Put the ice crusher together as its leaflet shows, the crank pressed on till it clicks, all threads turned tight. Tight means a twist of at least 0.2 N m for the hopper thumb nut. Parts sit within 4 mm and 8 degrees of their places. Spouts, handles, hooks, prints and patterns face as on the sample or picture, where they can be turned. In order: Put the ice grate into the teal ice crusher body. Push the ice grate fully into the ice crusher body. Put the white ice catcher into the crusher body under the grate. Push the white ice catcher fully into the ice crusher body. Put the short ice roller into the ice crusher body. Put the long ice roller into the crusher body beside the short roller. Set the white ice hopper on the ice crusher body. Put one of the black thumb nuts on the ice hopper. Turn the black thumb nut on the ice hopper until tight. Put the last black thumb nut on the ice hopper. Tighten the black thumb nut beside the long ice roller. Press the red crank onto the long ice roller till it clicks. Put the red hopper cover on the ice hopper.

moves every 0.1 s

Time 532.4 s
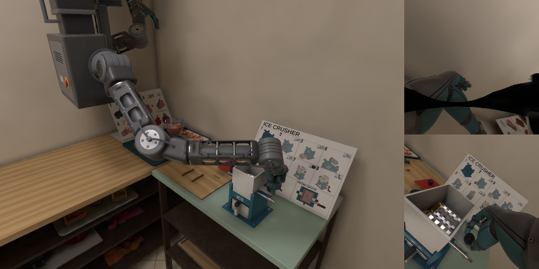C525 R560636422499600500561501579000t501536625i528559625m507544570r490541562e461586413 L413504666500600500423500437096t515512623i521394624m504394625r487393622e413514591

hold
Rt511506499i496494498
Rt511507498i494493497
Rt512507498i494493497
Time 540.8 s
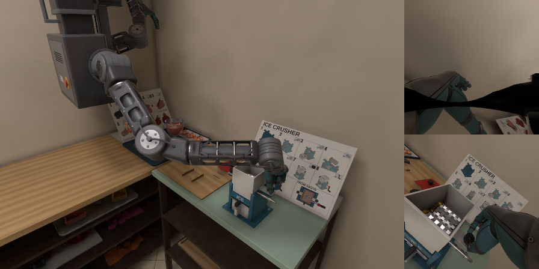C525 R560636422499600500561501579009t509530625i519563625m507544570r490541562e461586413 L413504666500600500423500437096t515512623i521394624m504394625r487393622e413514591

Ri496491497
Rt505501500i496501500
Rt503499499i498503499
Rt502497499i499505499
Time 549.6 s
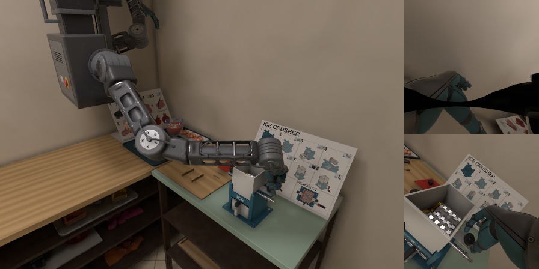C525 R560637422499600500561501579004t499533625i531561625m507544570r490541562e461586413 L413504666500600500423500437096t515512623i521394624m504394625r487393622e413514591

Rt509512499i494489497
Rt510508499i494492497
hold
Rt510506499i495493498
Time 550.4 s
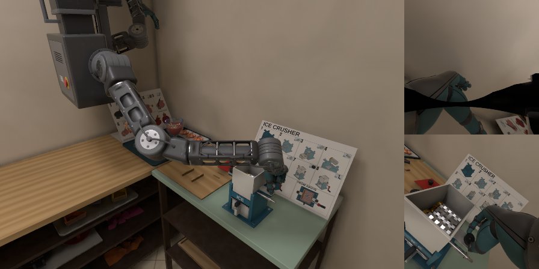C525 R560637422499600500561501579007t506531625i523562625m507544570r490541562e461586413 L413504666500600500423500437096t515512623i521394624m504394625r487393622e413514591

Rt512511497i495491497
Ri496490497
Rt505500500i496501500
Rt504498500i498503500
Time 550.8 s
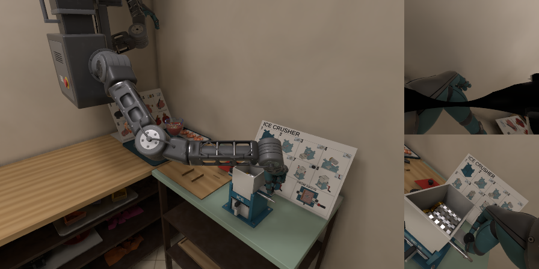C525 R560637422499600500561501579012t513528625i515566626m507544570r490541562e461586413 L413504666500600500423500437096t515512623i521394624m504394625r487393622e413514591

Rt502496499i499505499
Rt500498499i502503499
Rt493500500i507501500
Rt487504500i512497500
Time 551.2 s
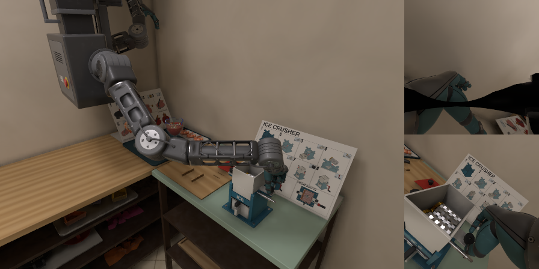C525 R560637422499600500561501579016t511526625i520569625m507544570r490541562e461586413 L413504666500600500423500437096t515512623i521394624m504394625r487393622e413514591

Rt485507500i513493500
Rt491508500i509492500
Rt499509499i502491499
Rt507511499i496490498
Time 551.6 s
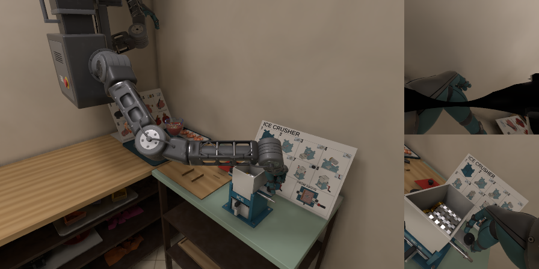C525 R560637422499600500561501579002t500535625i530560625m507544570r490541562e461586413 L413504666500600500423500437096t515512623i521394624m504394625r487393622e413514591

Rt509512498i493489497
Rt510507500i494492498
hold
Rt510507499i495493497
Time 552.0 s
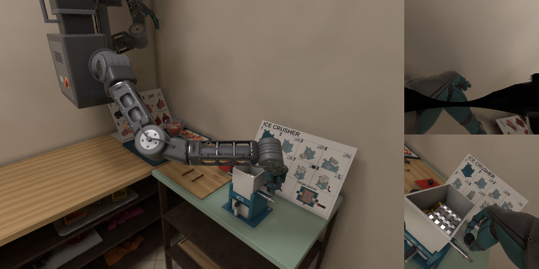C525 R560637422499600500561501579003t502534625i527560625m507544570r490541562e461586413 L413504666500600500423500437096t515512623i521394624m504394625r487393622e413514591

Rt511507498i494493497
Rt512508497
Rt513509497i494492497
Rt512510497i494491497
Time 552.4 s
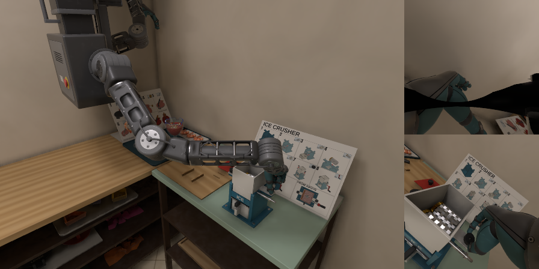C525 R560637422499600500561500579009t508530625i521564626m507544570r490541562e461586413 L413504666500600500423500437096t515512623i521394624m504394625r487393622e413514591

Rt511512497
Rt510513497
Rt504500500i498501500
Rt502497499i499504499
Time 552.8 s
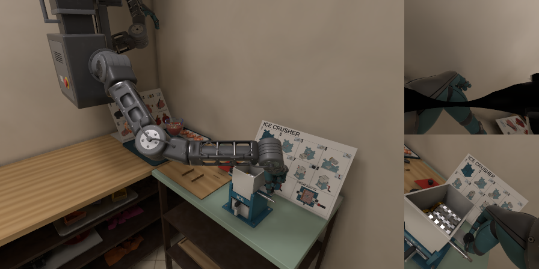C525 R560637422499600500561500579012t514528625i515566626m507544570r490541562e461586413 L413504666500600500423500437096t515512623i521394624m504394625r487393622e413514591

Rt500496499i500504499
Rt496498499i505502499
Rt490502500i511499500
Rt486506500i514495500
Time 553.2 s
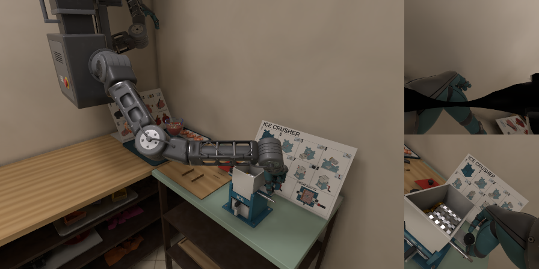C525 R560637422499600500561501579014t507526624i523568625m507544570r490541562e461586413 L413504666500600500423500437096t515512623i521394624m504394625r487393622e413514591

Rt487507500i511493500
Rt495509500i504492500
Rt504510500i497490499
Rt510512499i494488497
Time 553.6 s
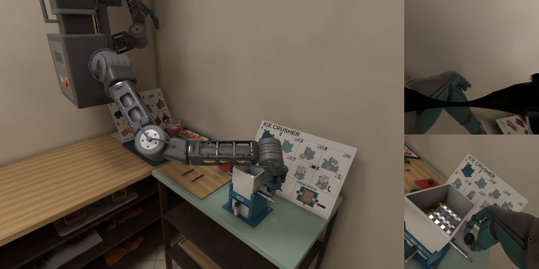C525 R560637422499600500561501579001t500535625i529559625m507544570r490541562e461586413 L413504666500600500423500437096t515512623i521394624m504394625r487393622e413514591

Rt511507500i495492498
Ri495493498
Rt510506499
Rt510507498i494493497
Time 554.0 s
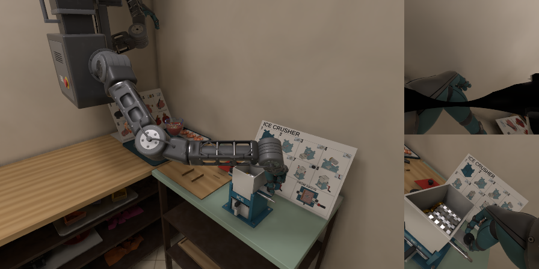C525 R560637422499600500561501579003t504534625i527561626m507544570r490541562e461586413 L413504666500600500423500437096t515512623i521394624m504394625r487393622e413514591

Rt511508497i494492496
Rt511508497i493492496
Rt511510497i494491496
Rt511511497i495491497
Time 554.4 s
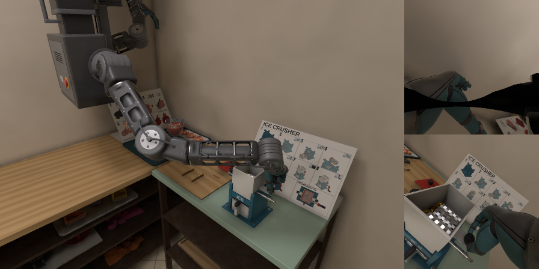C525 R560637422499600500561501579009t510530625i519564625m507544570r490541562e461586413 L413504666500600500423500437096t515512623i521394624m504394625r487393622e413514591

R500500500i497490497
Rt504500500i497501500
Rt502497500i499504500
Rt501496500i499505500
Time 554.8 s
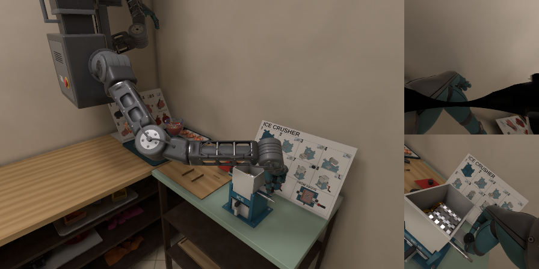C525 R560637422499600500561501579013t514527625i515567625m507544570r490541562e461586413 L413504666500600500423500437096t515512623i521394624m504394625r487393622e413514591

Rt498497500i502504500
Rt492500500i508500500
Rt486504500i513496500
Rt486507500i514493500
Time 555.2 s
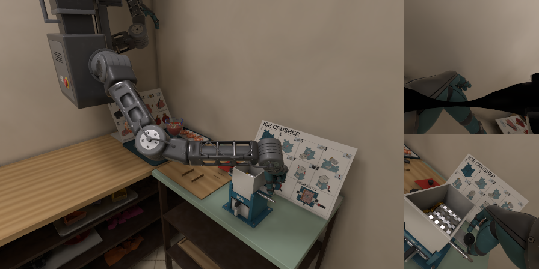C525 R560637422499600500561501579013t504527625i526567625m507544570r490541562e461586413 L413504666500600500423500437096t515512623i521394624m504394625r487393622e413514591

Rt492508499i508492499
Rt501510499i500491499
Rt508512499i495489498
Rt509511499i493489497
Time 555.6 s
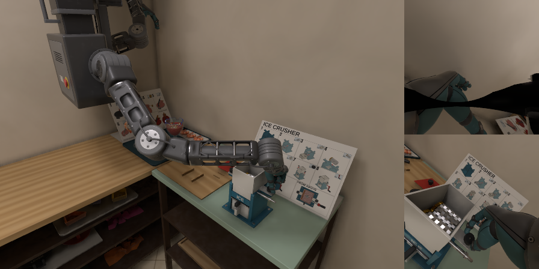C525 R560637422499600500561501579000t501536625i529558625m507544570r490541562e461586413 L413504666500600500423500437096t515512623i521394624m504394625r487393622e413514591

Rt510506500i495493498
Rt510506499
Rt511506499i495494497
Rt511507498i494493497
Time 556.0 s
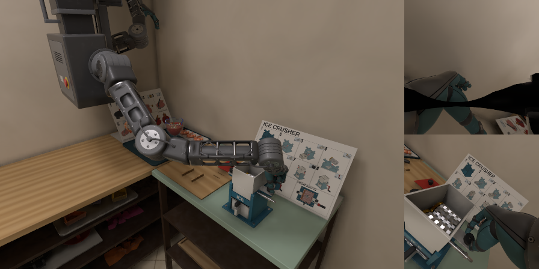C525 R560637422499600500561501579004t504533625i526561625m507544570r490541562e461586413 L413504666500600500423500437096t515512623i521394624m504394625r487393622e413514591

Rt511508498i493493497
Rt512509497i494492497
Rt511510497i495491497
Rt510511497i496491497
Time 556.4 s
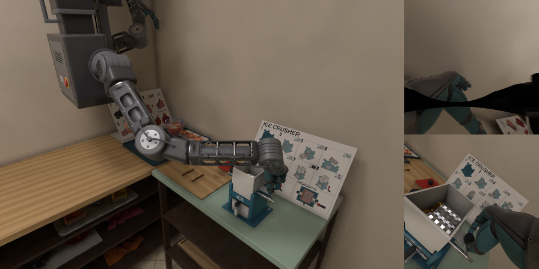C525 R560637422499600500561501579009t510530625i519564625m507544570r490541562e461586413 L413504666500600500423500437096t515512623i521394624m504394625r487393622e413514591

hold
Rt503499500i498503500
Rt502496499i499505500
Rt500496499i501505500
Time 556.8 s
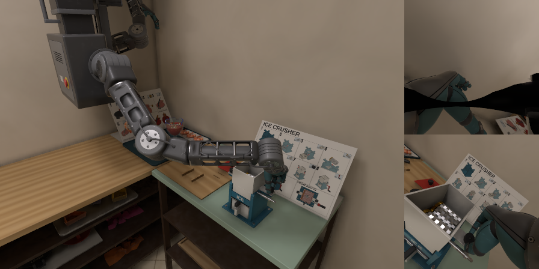C525 R560637422499600500561501579014t514527625i515567625m507544570r490541562e461586413 L413504666500600500423500437096t515512623i521394624m504394625r487393622e413514591

Rt495498500i506502500
Rt488502500i512498500
Rt485507500i514494500
Rt489509500i510493500
